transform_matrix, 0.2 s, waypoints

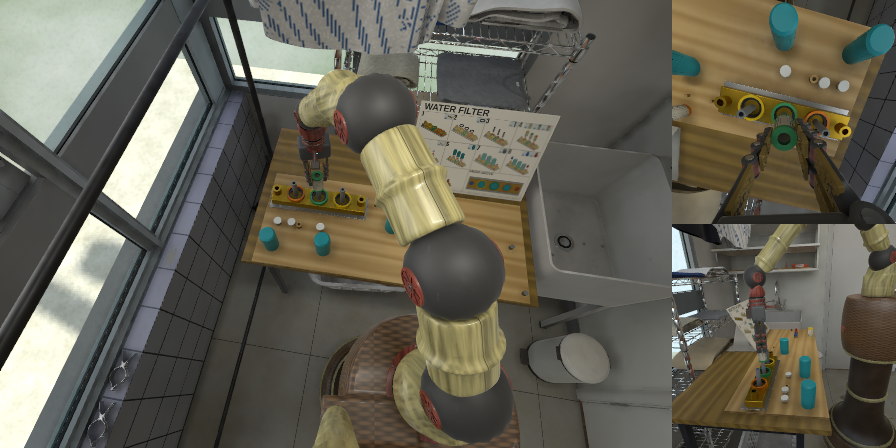R 649 288 184, -1 -1 -100, -17 98 -1, 35. Base. Camera 42 199 1070, 44 2 -90, 5 -100 0
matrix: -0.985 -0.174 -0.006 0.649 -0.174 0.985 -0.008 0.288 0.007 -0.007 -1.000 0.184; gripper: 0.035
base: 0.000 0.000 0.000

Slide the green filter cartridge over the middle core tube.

matrix: -0.985 -0.174 -0.004 0.649 -0.174 0.985 -0.007 0.288 0.005 -0.006 -1.000 0.160; gripper: 0.000
